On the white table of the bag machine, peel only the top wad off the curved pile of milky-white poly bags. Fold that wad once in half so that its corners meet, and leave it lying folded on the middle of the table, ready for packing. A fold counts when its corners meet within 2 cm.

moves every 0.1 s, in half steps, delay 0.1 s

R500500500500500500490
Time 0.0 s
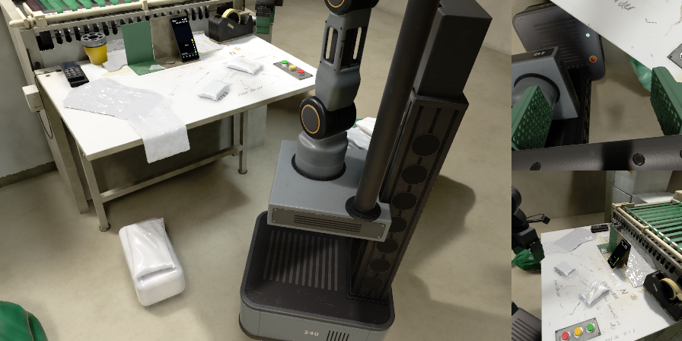C539 R512603550501600500516499599094e554555477

R482506497500510500500
R453514490500526500480
R433520486500536500500
R429522484500538500470
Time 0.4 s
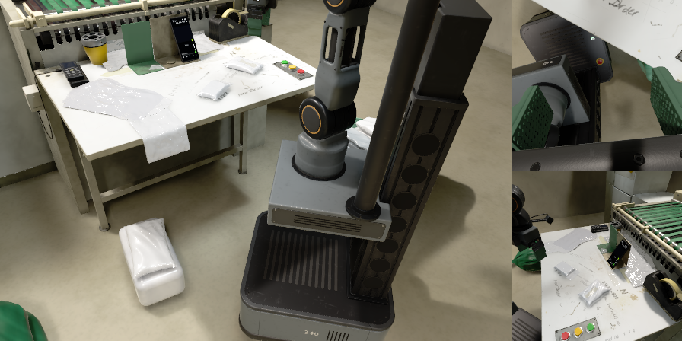C539 R506605548501600501528499596090e553555478

R431524485499538502500
R431522485499538502478
R432522483497538501500
R429522484499538502486
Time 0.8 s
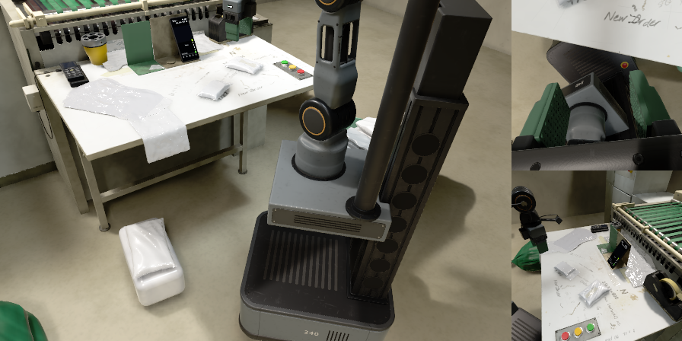C539 R491610545501600500554499584054e549556483

R431522485500538500500
R431522485500538500489
R429524484499540502500
R431524485499538502494
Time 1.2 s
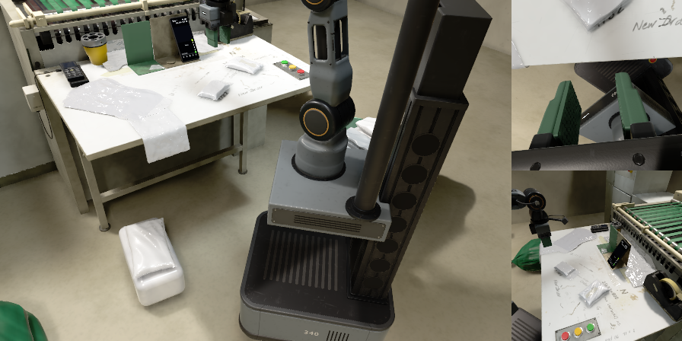C539 R476614542501600500576499565035e541557488

R433524486499538502500
R435526486499538502500
R438526485500538500500
R440528485500538500500
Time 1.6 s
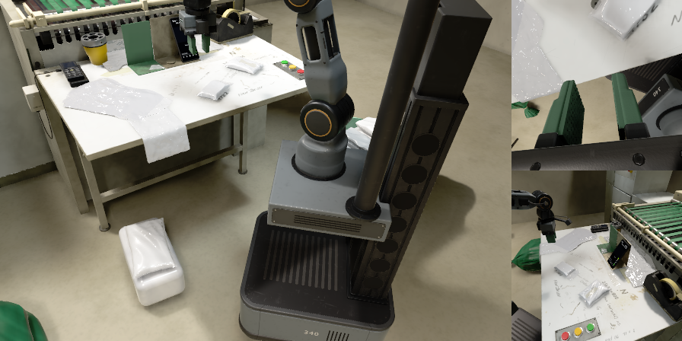C539 R461620539500600500591500541030e532559492

R439530487500538500500
R439532487499538502500
R441532488499538502500
R443532487500538500500
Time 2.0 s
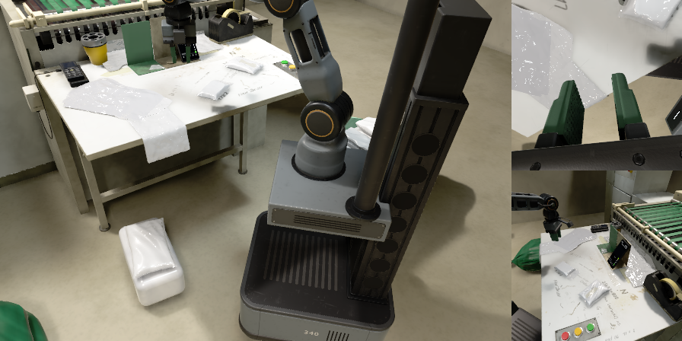C539 R448626536500600500599500514030e522564495

R442534486500540500500
R442534486500538500500
R443536488500538500500
R447542490499538502500
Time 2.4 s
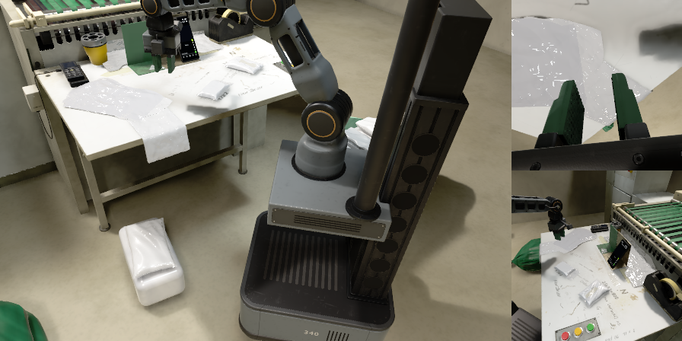C539 R435633533501600500599499485030e512570498

R451550489499538502500
R454558488500536500500
R466546494500526500500
R486520498
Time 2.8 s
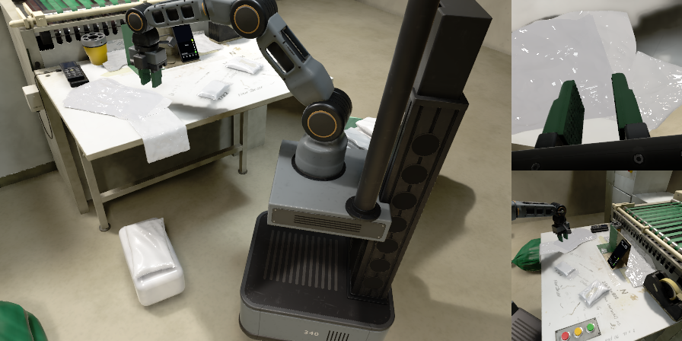C539 R425645531501600500591499458030e502578499

R498502499
hold
R500500500500500500500
R496510501
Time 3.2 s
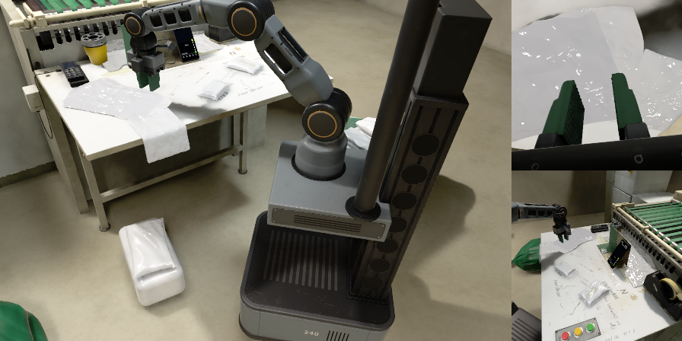C539 R424646531500600500590500456030e500580499

R487528502
R482540503
R487538502500502500500
R489532501
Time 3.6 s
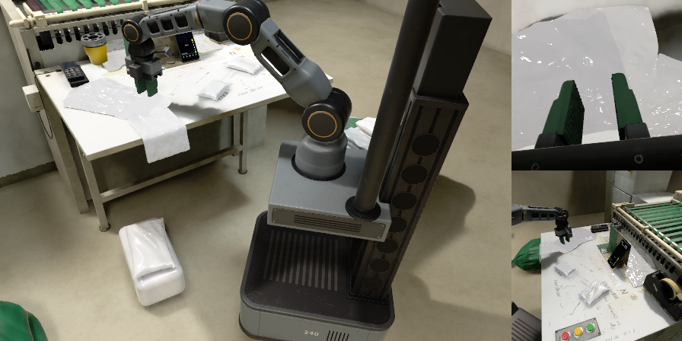C539 R421652531500600500590500456030e498583500

R491528501
R495526503
R497520501
R500514500
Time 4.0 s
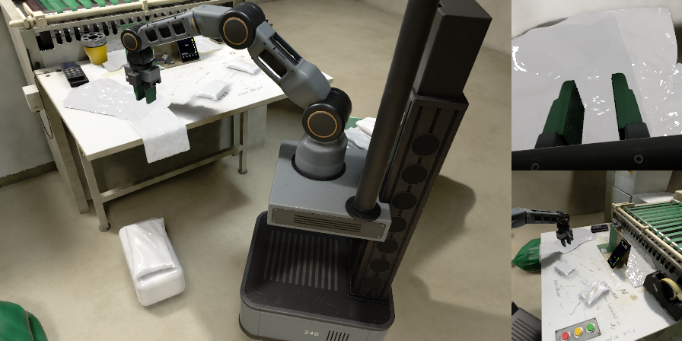C539 R420658532500600500590500455030e495586501

hold
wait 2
R500504500500500500490
R500504500500500500490
R500502500500500500490
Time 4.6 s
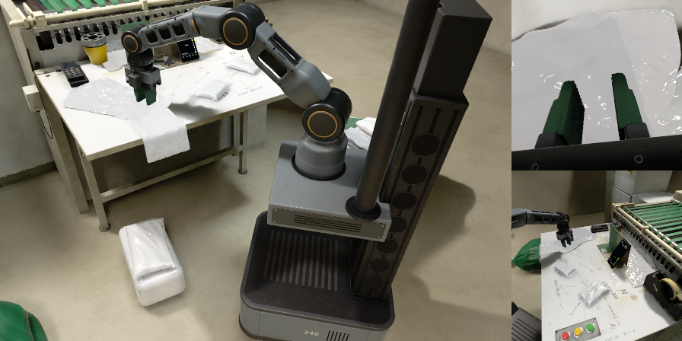C539 R420659532500600500590500455030e495586501

R500504500500500500490
R500504500500500500490
R500504500500500500490
R500502500500500500490
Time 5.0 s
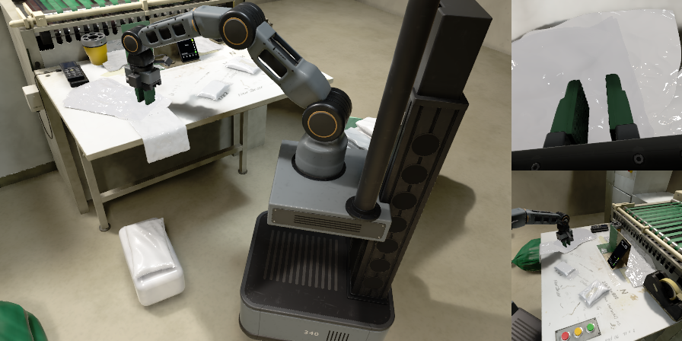C539 R420659532499600500590501455019e495586501

R502502501499500497495
hold
R500504500500500500500
hold
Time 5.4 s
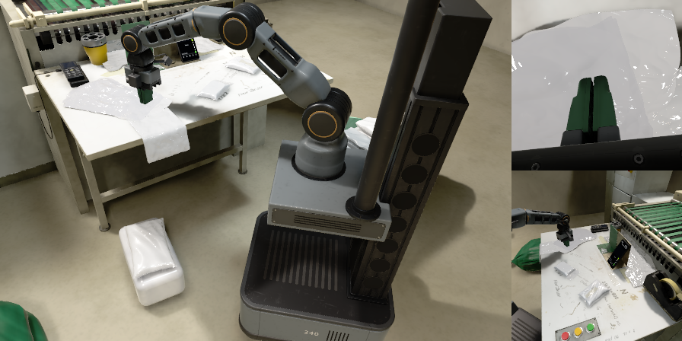C539 R420659532500600500590500455001e495586501

hold
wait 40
R502498501
R503492499
R504490499
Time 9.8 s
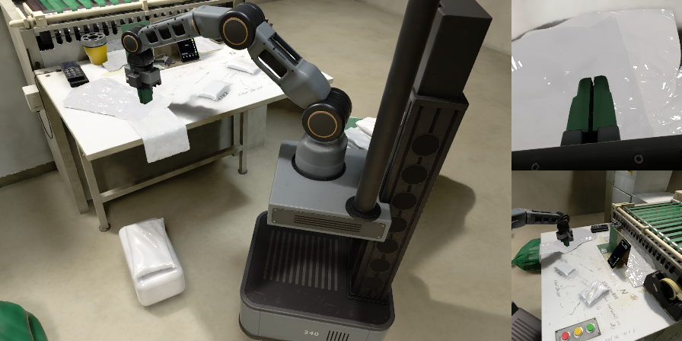C539 R420658532500600500590500455001e495586501

R503488499
R503486499
R503486499
hold
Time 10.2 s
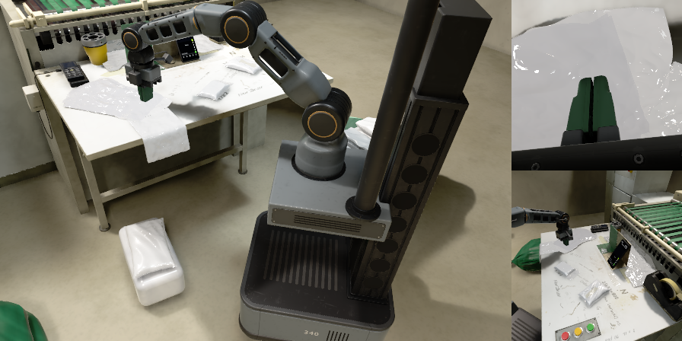C539 R420656531500600500590500455001e496585501

hold
hold
R474500509
R447500517
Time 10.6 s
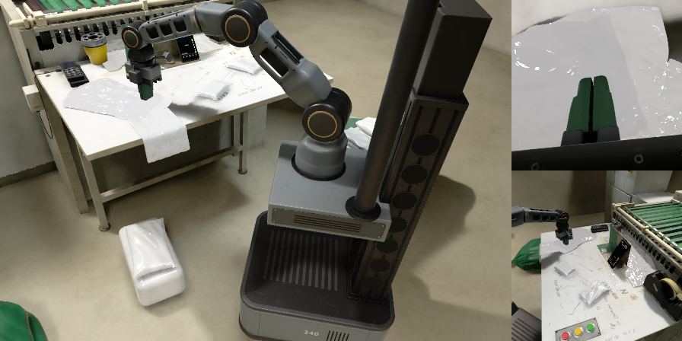C539 R421655531500600500590500455001e496584501

R442506518
R452506514
R463508511
R470512509
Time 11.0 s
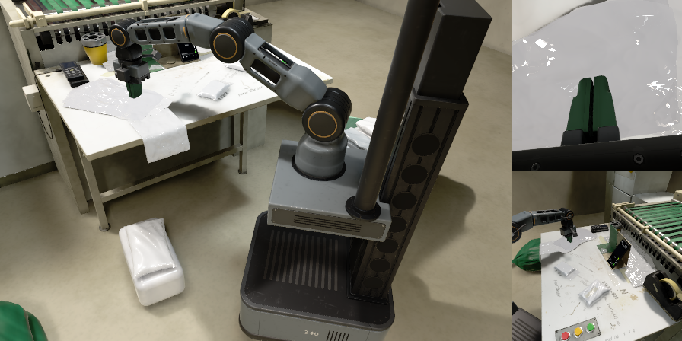C539 R410655535500600500589500455001e488598504

R481514507
R489516503
hold
hold
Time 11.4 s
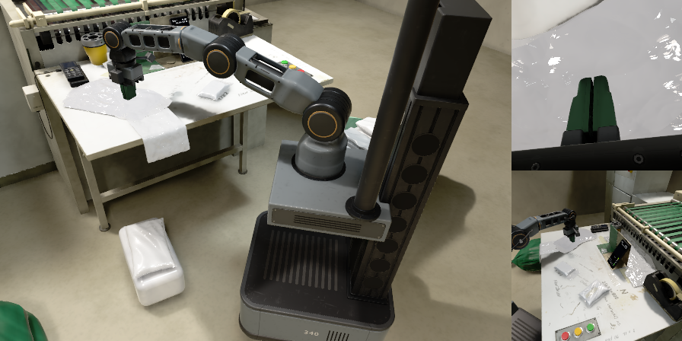C539 R405658536500600500589500455001e484608505

R499502502
hold
hold
R504502499
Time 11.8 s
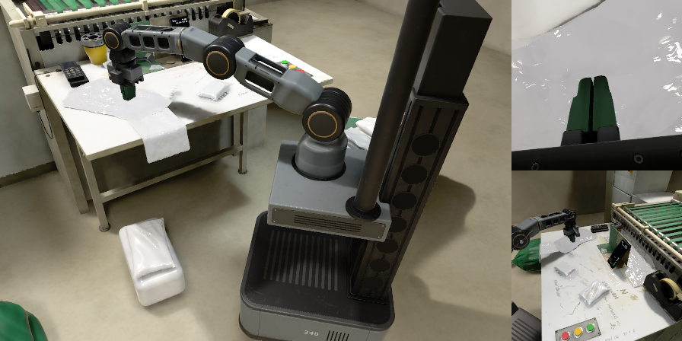C539 R405658536500600500589500455001e484609505

R509502497
R512502495
R512500495
R512502495
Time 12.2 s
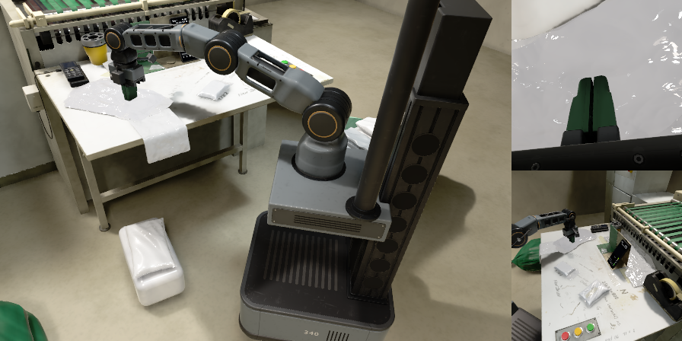C539 R406658536500600500589500455001e485604504

R512502495
R512502495
R512502495
hold
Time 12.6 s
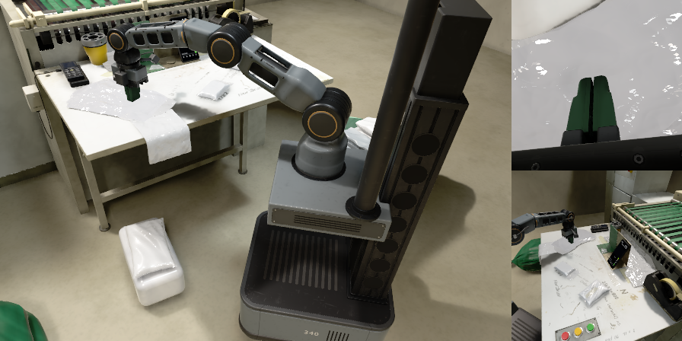C539 R409659535500600500589500455001e487599504

hold
hold
R507500498
R514502496
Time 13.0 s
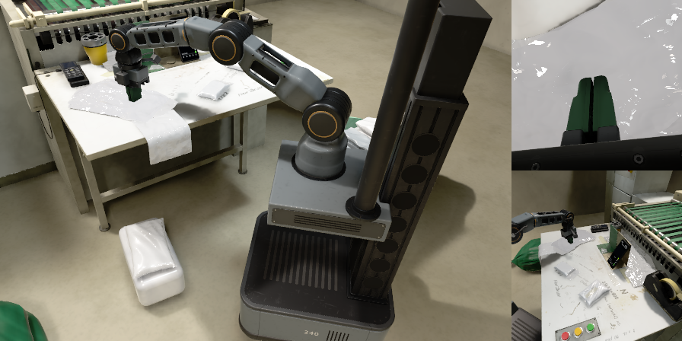C539 R410659534500600500589500455001e488598503

R518502495
R516502495
R517502493
R517500493
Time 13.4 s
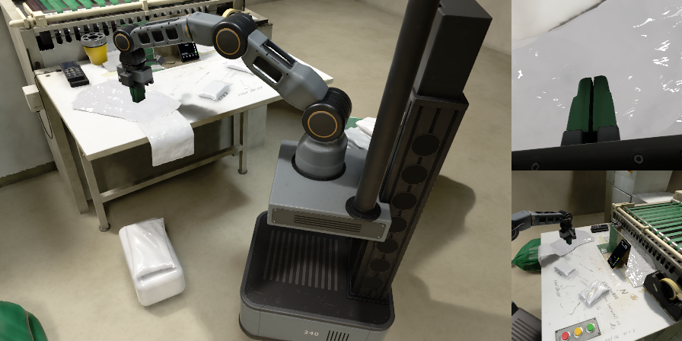C539 R414659533500600500589500455001e490593502

R516502495
R516502495
R516502495
R516500495
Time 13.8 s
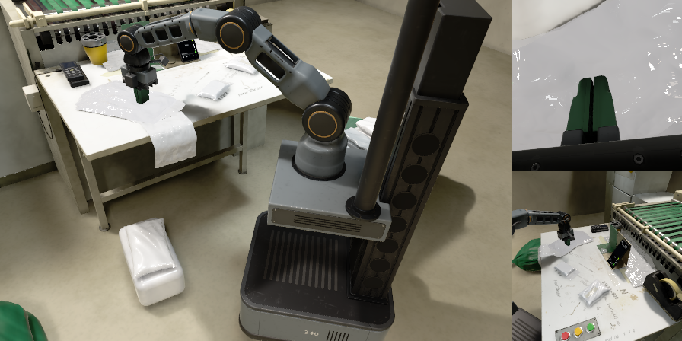C539 R417658532500600500590500455001e493589501

R509502497
hold
hold
hold
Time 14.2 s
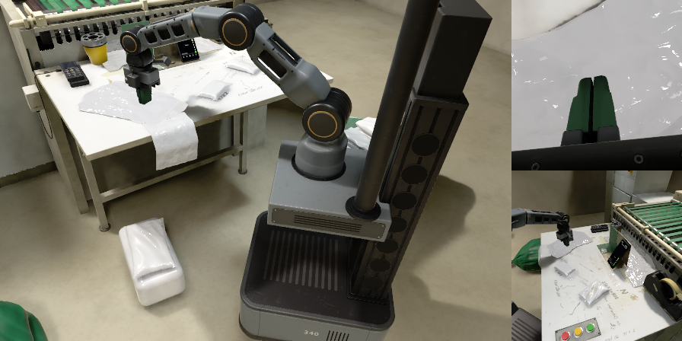C539 R419658531500600500590500455001e495586501

hold
hold
hold
R500498500
R500488500e500486500
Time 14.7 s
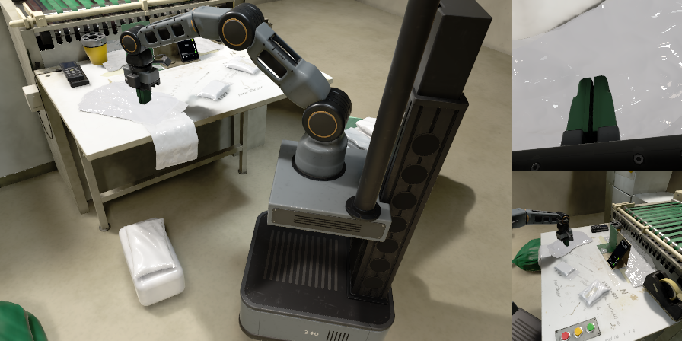C539 R419658531500600500590500455001e495586501

R500472500e500470500
R500458500e500460500
R500450500e502458501
R500448500e502458501
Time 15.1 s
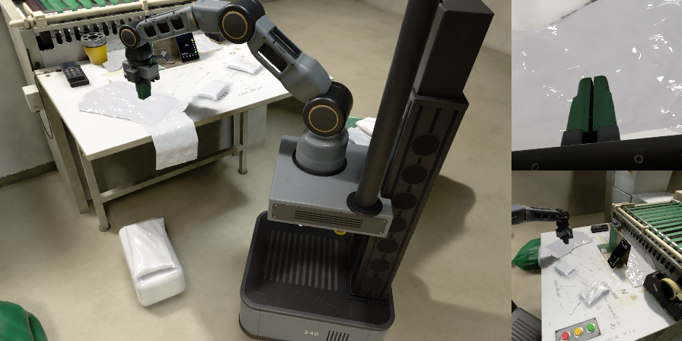C539 R419653531500600500590500455001e495581501

R500458500e500460500
R500464500e500460500
R500462500e500460500
R500458500e500460500
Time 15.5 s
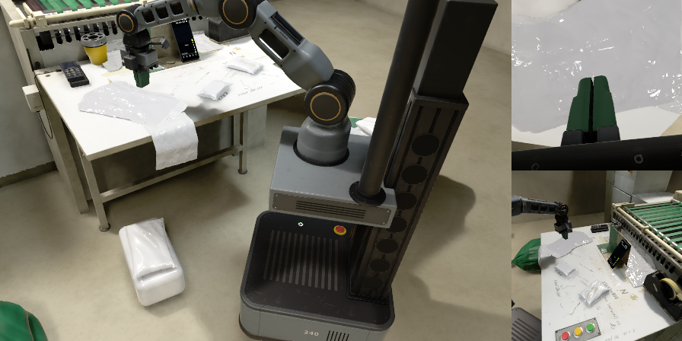C539 R419643531500600500590500455001e495572501

R500458500e500460500
R500462500e500460500
R500462500e499460502
R500464500e497460501
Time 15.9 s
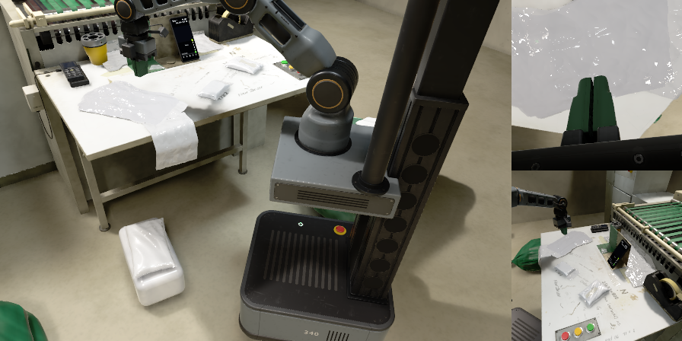C539 R419634531500600500590500455001e495563501

R500474500e497464501
R500488500
hold
hold
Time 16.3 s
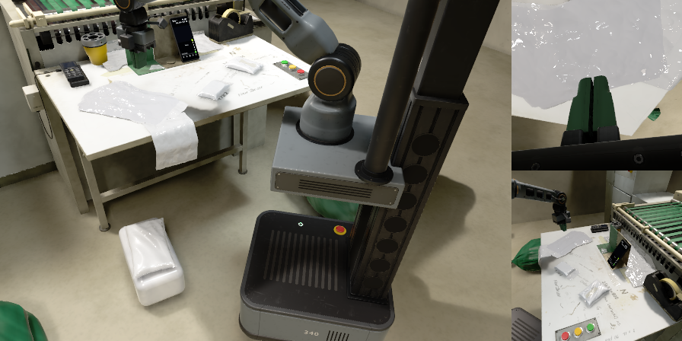C539 R419629531500600500590500455001e495556501

hold
hold
R479522506500502500540
R460542513500504500540
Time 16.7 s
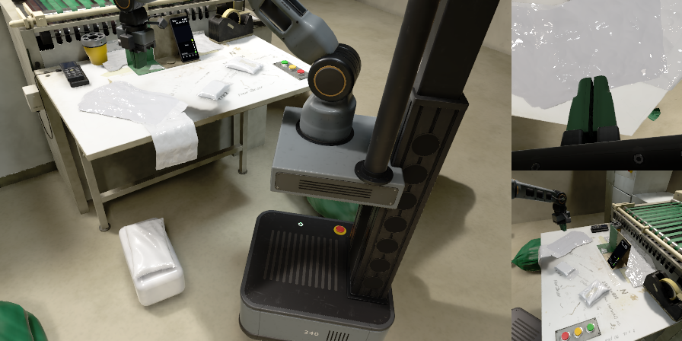C539 R419629531500600500590500455001e495557501

R450554514500506500540
R452550512500506500540
R452552514500506500540
R454550513500504500533
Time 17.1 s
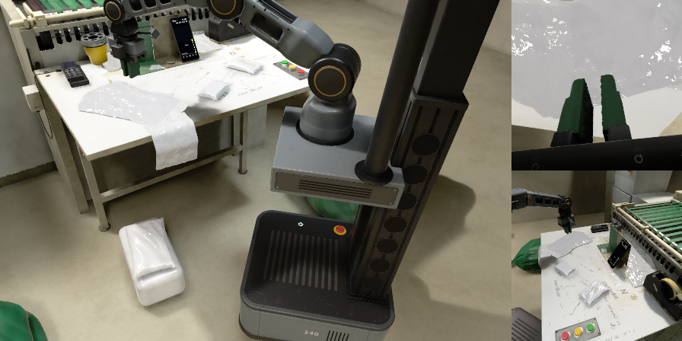C539 R410638534500600500588500452016e486571504

R470530508
R489510501
hold
hold
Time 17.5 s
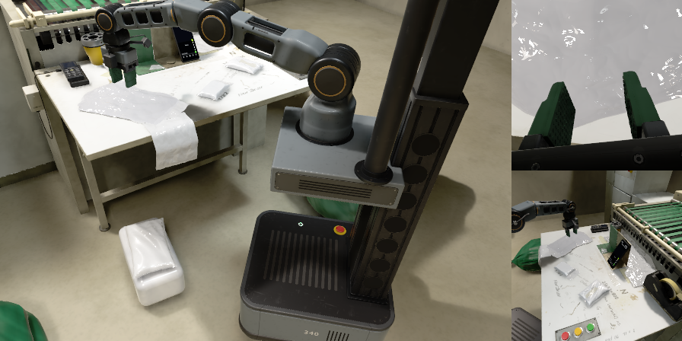C539 R403645536501600500587499450049e481586505

hold
hold
R501520503
R501540503
R501544503500502500500
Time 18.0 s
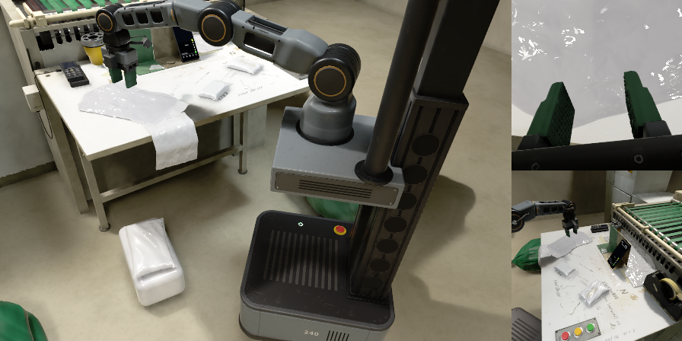C539 R403645536500600500587500450049e481586505

R500538500
R499532502
R499530502
R502524501
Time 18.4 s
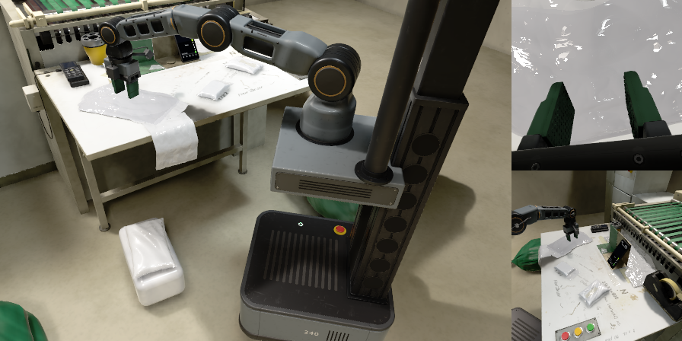C539 R403655536500600500586500450049e481590506

R500518500
R500510500
hold
hold
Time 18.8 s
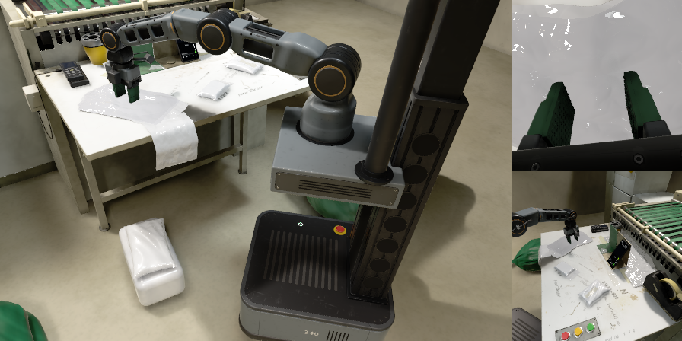C539 R403659536500600500586500450049e480592506

R500504500
R500504500500500500490
R500504500500500500490
R500504500500500500490
hold
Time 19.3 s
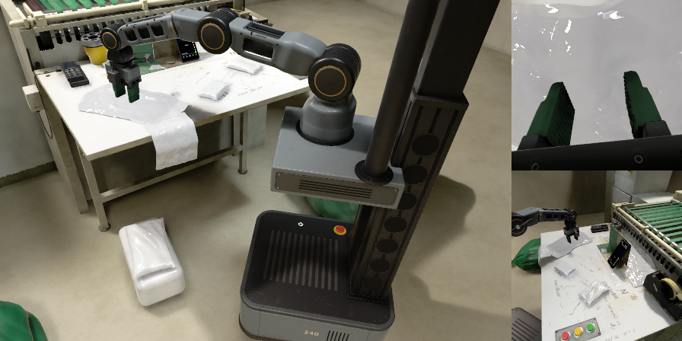C539 R403658536500600500586500450049e481591506

hold
R502504501500500500490
R503504499500500500490
R501504498500500500490
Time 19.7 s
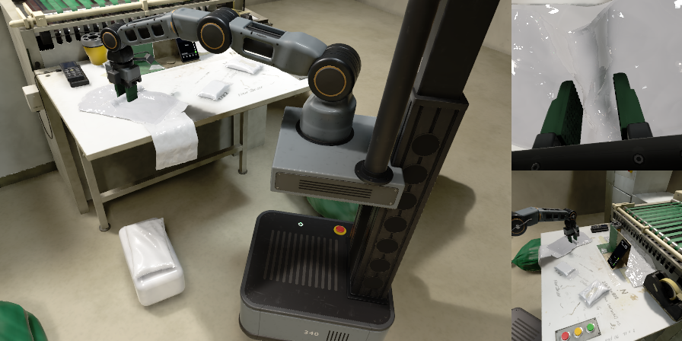C539 R404658536499600500587501450030e481591506

R500504500498500499490
R500504500499500497490
R500504500501500498490
R500504500500500500493
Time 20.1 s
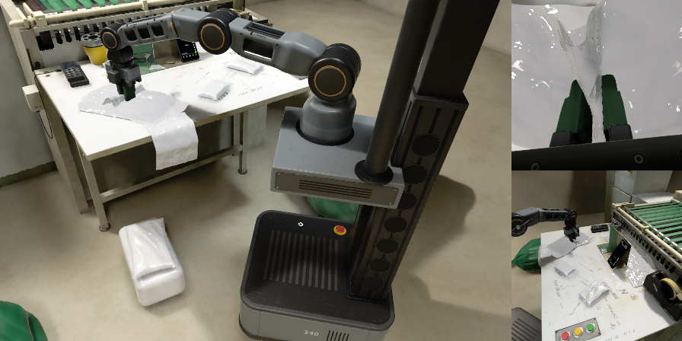C539 R404658536500600500586500450011e481592506

R500504500500500500494
hold
hold
hold
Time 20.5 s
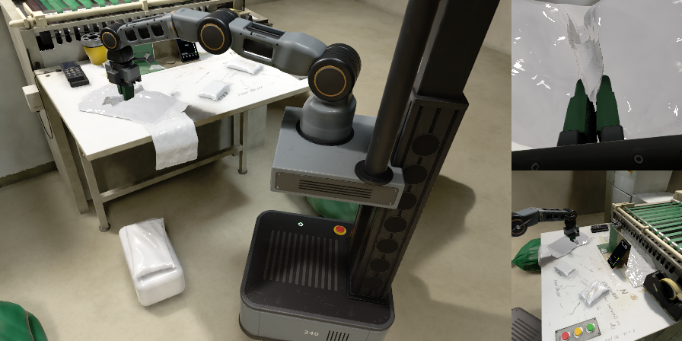C539 R403658536500600500586500450005e480592506

hold
R502504501500500500490
hold
hold
hold
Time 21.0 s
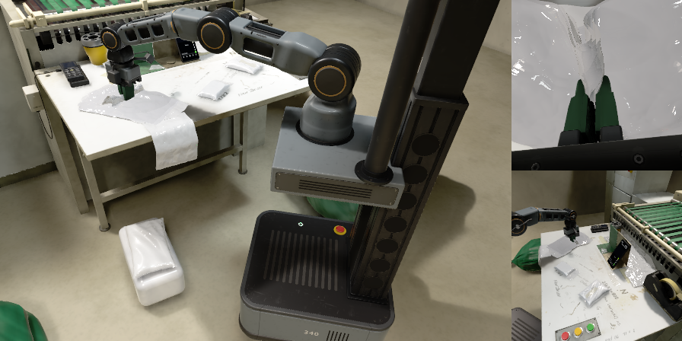C539 R404658536500600500587500450004e481591506

hold
R501482498
R500456500
R502436501500496500500
R502430501500490500500
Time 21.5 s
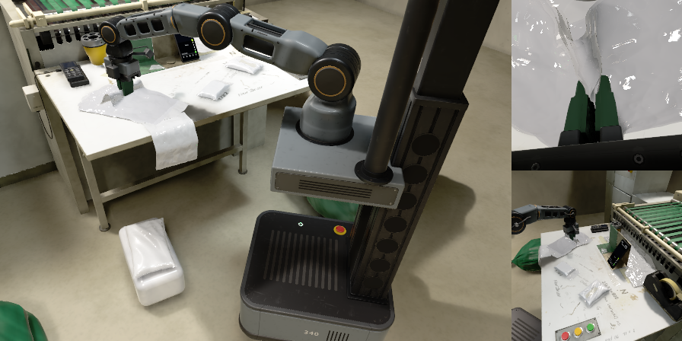C539 R404652536500600500587500450004e481589506

R504426501500482500500
R506424502500476500500
R508428502500472500500
R509434505500470500500
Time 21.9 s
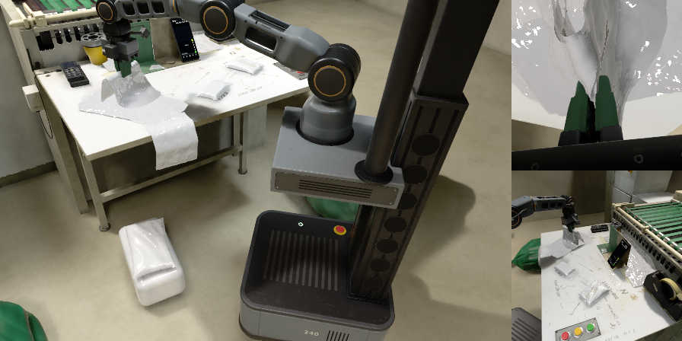C539 R405636537499600500593501463004e483581505

R511446505500468500500
R511456504500466500500
R513466504500464500500
R515474507501462498500
